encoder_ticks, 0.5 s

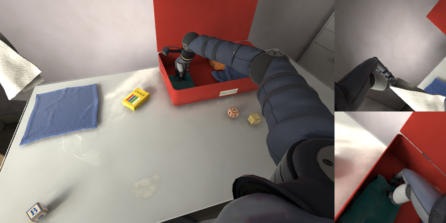R joints 78 45 -87 57 76 -61 29, 668 -403 27, -25 7 -97, 94 -24 -26, 6, tips 16 40 122, 21 62 125, 4 62 125, -13 57 122, -27 58 109. L joints 105 38 -65 84 67 -69 18, 671 163 467, 47 -2 -88, -79 43 -43, 0, tips 13 -37 125, 17 -50 125, 4 -49 127, -13 -47 122, -28 -49 110. Torso joints 581. Base. Head -28 50. Camera 118 -36 548, 57 -30 -77, -47 -88 0
2938,2566,1058,2693,2907,1352,2381,6,16,40,122,21,62,125,4,62,125,-13,57,122,-27,58,109,3239,2479,1308,3006,2815,1265,2247,0,13,-37,125,17,-50,125,4,-49,127,-13,-47,122,-28,-49,110,581,0,0,2048,1730,2617

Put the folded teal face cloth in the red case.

2955,2605,1061,2769,2879,1344,2423,0,18,57,115,20,48,120,4,55,123,-13,56,122,-27,58,109,3240,2479,1308,3006,2815,1265,2248,0,18,-64,114,19,-36,120,5,-40,122,-13,-48,122,-28,-50,109,581,0,0,2048,1732,2618
